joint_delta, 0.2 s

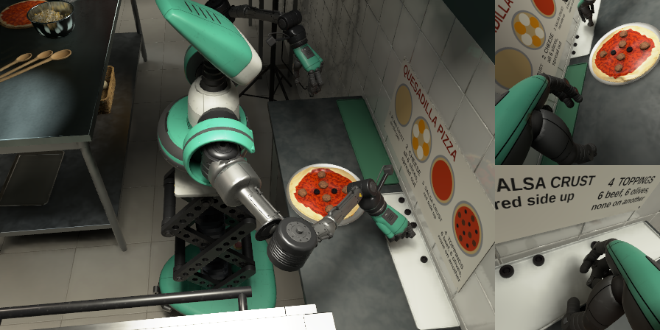R joints 84 65 -99 111 38 -66 118, 539 -280 37, 25 25 -93, 66 -75 -2, 23, tips 16 20 106, 17 73 107, 7 43 74, -10 40 66, -21 39 60. L joints 114 89 -89 139 108 -67 -3, 330 190 236, 1 1 -100, -59 81 0, 62, tips 15 -8 124, 24 -85 125, 6 -86 125, -9 -40 66, -21 -39 59. Torso joints 311. Base. Camera 32 -1015 1162, 6 68 -73, 100 -9 -1

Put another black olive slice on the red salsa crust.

R512467495407524471545501t500500500i500500500m500500500r500500500l501500500 L500500500500501500500499t500500500i500500500r500500500l501500500
